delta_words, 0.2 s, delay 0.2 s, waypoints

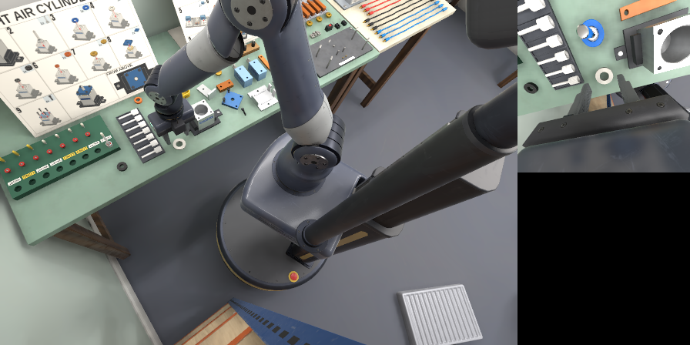R -145 754 428, -1 100 0, 81 0 59, 50. Base. Camera 1608, 12 91 39, 99 -13 0

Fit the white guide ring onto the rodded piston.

R down 16 tipaway 0 B500500500
